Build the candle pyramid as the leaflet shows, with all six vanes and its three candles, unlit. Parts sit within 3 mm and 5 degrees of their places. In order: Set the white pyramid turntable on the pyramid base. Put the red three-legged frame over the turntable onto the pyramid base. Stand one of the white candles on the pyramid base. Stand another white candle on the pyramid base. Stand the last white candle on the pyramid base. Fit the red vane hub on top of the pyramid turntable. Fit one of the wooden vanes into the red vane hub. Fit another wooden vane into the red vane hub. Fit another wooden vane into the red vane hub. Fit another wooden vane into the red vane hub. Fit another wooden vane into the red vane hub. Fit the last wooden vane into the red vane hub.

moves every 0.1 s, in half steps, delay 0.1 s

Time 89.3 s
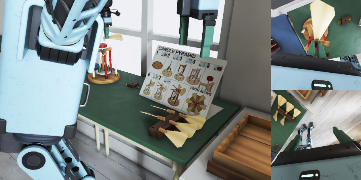C524 R536546405500600500526500403110e490493343 L453593642499600500536500407009e389532599

hold
L502502498
hold
L500500500
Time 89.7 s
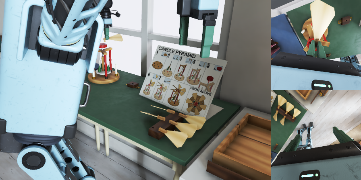C524 R536546405500600500526500403110e490493343 L453594642499600500536500407009e390533599

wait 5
L500502502
L502506502
L504508503498500502500
L502510502
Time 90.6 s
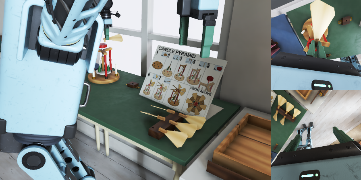C524 R536546405500600500526500403110e490493343 L454595642499600499536500407009e390533600

L500510500
L500510500
L500510500
L500510500
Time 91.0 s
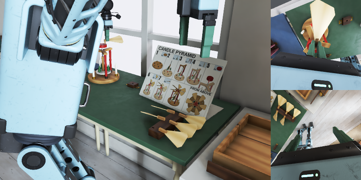C524 R536546405500600500526500403110e490493343 L454597643499600499536500407009e391533600

L500510500
L500510500
L500510500
L500510500
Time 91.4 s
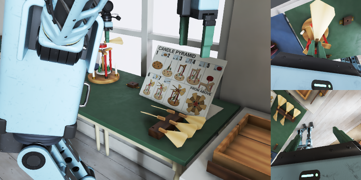C524 R536546405500600500526500403110e490493343 L454599643498600499536499407009e391533600

L500512500
L500512500
L500508500
L500500500
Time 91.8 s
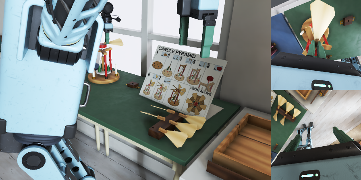C524 R536546405500600500526500403110e490493343 L454601642498600499536500407009e391533600

hold
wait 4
L500500500500500500511
hold
hold
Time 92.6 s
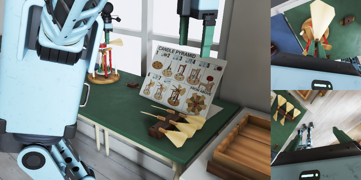C524 R536546405500600500526500403110e490493343 L453601642498600499536499407017e391533600

hold
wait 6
L500480500
L503462496502502500508
L509460483502512500500
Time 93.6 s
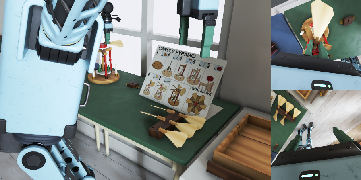C524 R536546405500600500526500403110e490493343 L454598642498600499536500407021e391533600

L518470464500526500500
L529482444498544500500
L541492424500558502500
L552496407500570502500
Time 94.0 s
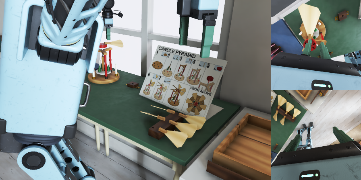C524 R536546405500600500526500403110e490493343 L458592633498600500511500401028e390532599

L557496396500580502500
L558496392500582502500
L556496390500582502500
L558498392498582500500
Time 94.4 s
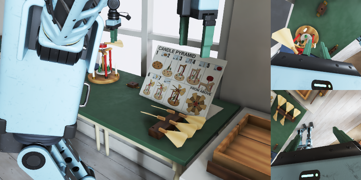C524 R536546405500600500526500403110e490492343 L470591610497600502454500411028e395534601

L558502392498582500500
L558508392500584502500
L560512392500584500500
L560518392500584500500
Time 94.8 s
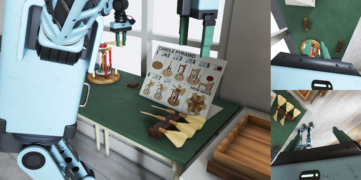C524 R536546405500600500526500403110e490492343 L481592586498600503410500456028e410542605

L558524394500584500500e600542506
L558532394500586500500e606540499
L555534398502586500500
L553544397500586500500
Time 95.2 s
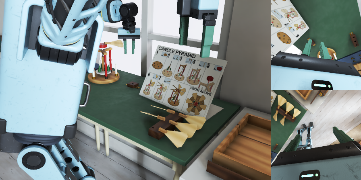C524 R536546405501600500526500403110e490492343 L493598562501600504402500520028e433552604

L555548401500582500500
L552554403500582500500
L552558403500584498500
L550562405500582498500
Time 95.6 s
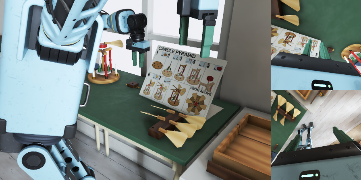C524 R536546405500600500526500403110e490492343 L504609540503600503433499574028e455563596

L550564407500580498500
L550564407500582498500e576530442
L550564407500582498500
L550564407498582498500
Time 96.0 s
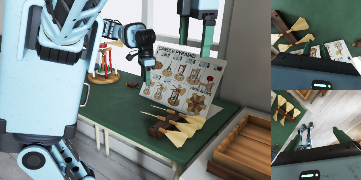C524 R536546405501600500526500403110e490492343 L514623519505600501490499599028e472571582

L549564409498580500500
L546560414498576500500
L540554426498568498500
L531552444498550498500
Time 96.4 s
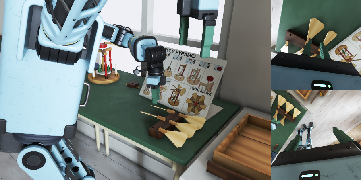C524 R536546405500600500526500403110e490492343 L524636499504600497547500588028e484575566

L520548465500530498500
L511542484500516498500
L505534497
L500522502
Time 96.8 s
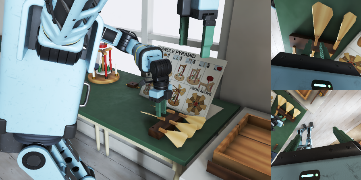C524 R536546405500600500526500403110e490492343 L527646492505600497565500576028e486579560

L500512502
hold
hold
hold
